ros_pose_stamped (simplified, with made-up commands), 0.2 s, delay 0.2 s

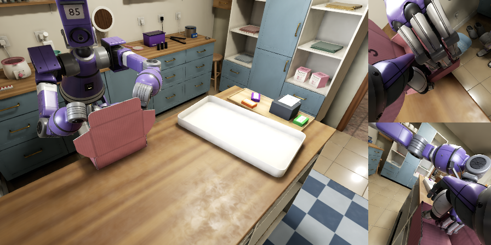R 527 5 89, -2 51 -86, 11 86 50, 41, tips 15 19 125, 21 75 125, 4 75 125, -13 75 122. L 606 32 36, 0 35 -94, 1 94 35, 9, tips 15 -37 122, 21 -61 124, 5 -62 124, -12 -60 121. Base. Camera 1333 -301 685, -62 51 -60, 62 78 3
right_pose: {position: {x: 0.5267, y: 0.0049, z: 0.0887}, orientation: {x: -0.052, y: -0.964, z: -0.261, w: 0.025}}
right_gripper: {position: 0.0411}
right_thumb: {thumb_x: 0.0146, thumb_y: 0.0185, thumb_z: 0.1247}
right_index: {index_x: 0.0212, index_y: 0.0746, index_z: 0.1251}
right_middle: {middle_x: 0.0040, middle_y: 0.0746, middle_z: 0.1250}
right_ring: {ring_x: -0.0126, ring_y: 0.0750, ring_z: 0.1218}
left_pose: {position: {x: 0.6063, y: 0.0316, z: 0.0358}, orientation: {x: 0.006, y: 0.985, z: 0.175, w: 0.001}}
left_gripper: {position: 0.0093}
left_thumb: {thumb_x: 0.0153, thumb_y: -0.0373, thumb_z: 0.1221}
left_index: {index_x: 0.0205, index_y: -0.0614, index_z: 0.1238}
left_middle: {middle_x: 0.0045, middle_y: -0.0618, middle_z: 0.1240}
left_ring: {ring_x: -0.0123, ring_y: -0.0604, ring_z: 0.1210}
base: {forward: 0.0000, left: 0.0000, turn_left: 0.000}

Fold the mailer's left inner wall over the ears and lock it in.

right_pose: {position: {x: 0.5295, y: 0.0035, z: 0.0841}, orientation: {x: -0.056, y: -0.963, z: -0.262, w: 0.024}}
right_gripper: {position: 0.0412}
right_thumb: {thumb_x: 0.0147, thumb_y: 0.0184, thumb_z: 0.1243}
right_middle: {middle_x: 0.0041, middle_y: 0.0744, middle_z: 0.1257}
right_ring: {ring_x: -0.0126, ring_y: 0.0746, ring_z: 0.1211}
left_pose: {position: {x: 0.6064, y: 0.0312, z: 0.0349}, orientation: {x: 0.006, y: 0.984, z: 0.177, w: 0.001}}
left_gripper: {position: 0.0000}
left_thumb: {thumb_x: 0.0174, thumb_y: -0.0586, thumb_z: 0.1134}
left_index: {index_x: 0.0206, index_y: -0.0469, index_z: 0.1187}
left_middle: {middle_x: 0.0043, middle_y: -0.0519, middle_z: 0.1212}
left_ring: {ring_x: -0.0124, ring_y: -0.0560, ring_z: 0.1199}
